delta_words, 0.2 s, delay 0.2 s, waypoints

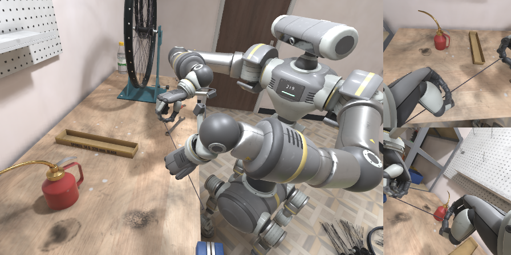R -44 327 519, -23 90 -37, -76 -40 -51, 0, tips 16 31 91, 17 43 91, 6 37 55, -8 35 49, -18 35 44. L 23 367 398, 20 75 64, 86 -44 25, 0, tips 15 -33 90, 16 -43 91, 6 -37 57, -8 -34 51, -18 -34 47. Camera 1413, 7 54 84, 99 -13 0

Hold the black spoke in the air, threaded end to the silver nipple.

R left 2 near 2 tipaway 1t501504498i500497498m500500501r500500500l500500500 L right 0 tipaway 0t499498499i500503498m500500500r500500500l500500500
